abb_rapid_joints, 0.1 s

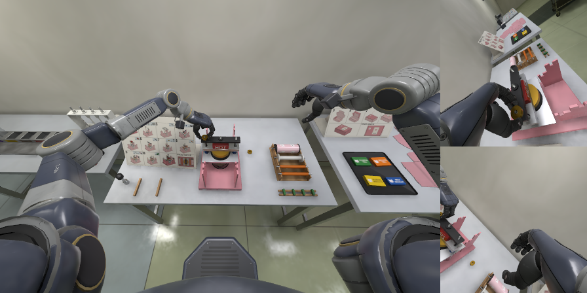R joints 74 82 -63 112 75 -69 20, 502 -271 1195, 24 7 -97, 93 25 25, 49, tips 15 15 124, 21 79 126, 4 79 126, -12 79 122, -27 81 109. L joints 30 77 -86 65 104 -62 -49, 572 73 994, -1 1 -100, -24 97 1, 23, tips 16 -27 124, 24 -67 125, 6 -65 125, -10 -41 66, -21 -39 59. Torso joints 657. Base. Head 0 52. Camera 109 -1 1511, 61 0 -79, 0 -100 0
T_ROB_R: MoveAbsJ [74.3,82.5,-63.1,111.8,74.8,-69.0,20.4], vmax, fine, tool0;
T_ROB_R: g_MoveTo 48.5;
T_ROB_R: Set_thumb [15.5,15.2,124.1];
T_ROB_R: Set_index [20.7,78.8,125.8];
T_ROB_R: Set_middle [4.2,78.7,125.7];
T_ROB_R: Set_ring [-12.2,78.9,121.7];
T_ROB_R: Set_little [-27.5,80.8,109.1];
T_ROB_L: MoveAbsJ [29.9,77.2,-86.3,64.8,103.7,-61.9,-48.7], vmax, fine, tool0;
T_ROB_L: g_MoveTo 23.4;
T_ROB_L: Set_thumb [15.7,-27.5,124.4];
T_ROB_L: Set_index [23.6,-66.6,125.4];
T_ROB_L: Set_middle [6.3,-65.1,125.3];
T_ROB_L: Set_ring [-9.9,-40.6,65.8];
T_ROB_L: Set_little [-21.0,-39.0,59.0];
Set_torso [656.9];
Set_base [0.0,0.0,0.0];
Set_head [0.0,52.0];

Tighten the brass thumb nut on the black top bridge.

T_ROB_R: MoveAbsJ [74.3,82.4,-63.0,111.9,74.9,-69.0,20.4], vmax, fine, tool0;
T_ROB_R: g_MoveTo 48.9;
T_ROB_R: Set_thumb [15.5,15.3,124.2];
T_ROB_R: Set_index [20.7,79.3,125.7];
T_ROB_R: Set_middle [4.3,79.1,125.6];
T_ROB_R: Set_ring [-12.2,79.7,121.6];
T_ROB_R: Set_little [-27.4,81.2,109.1];
T_ROB_L: MoveAbsJ [28.5,77.0,-84.9,62.0,105.5,-65.4,-54.9], vmax, fine, tool0;
T_ROB_L: g_MoveTo 5.3;
T_ROB_L: Set_thumb [18.7,-60.5,110.4];
T_ROB_L: Set_index [21.6,-50.6,119.4];
T_ROB_L: Set_middle [5.3,-51.2,118.3];
T_ROB_L: Set_ring [-9.9,-40.5,62.9];
T_ROB_L: Set_little [-21.0,-39.0,56.1];
Set_base [0.2,-0.1,0.0];
Set_head [-0.2,51.9];
